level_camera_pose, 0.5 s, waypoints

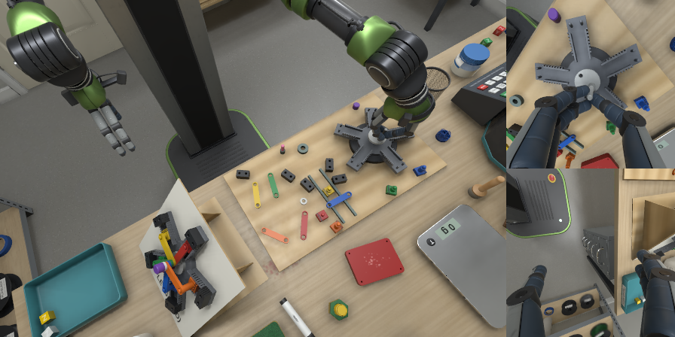R -363 534 362, 15 96 -25, 47 -29 -83, 126, tips 0 -75 146, 12 74 147, -12 74 147. L 279 606 366, -3 100 7, 93 5 -36, 0, tips 0 7 145, 12 -10 147, -12 -5 145. Base. Camera 697, -7 90 42, 100 8 0
R409633340515596475547471417126t500500500i500500500m500500500 L570652342497600507593505464000t500500500i500500500m500500500 B500500500

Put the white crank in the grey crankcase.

L570654342495600507594507468000t500496498i500507497m500499501
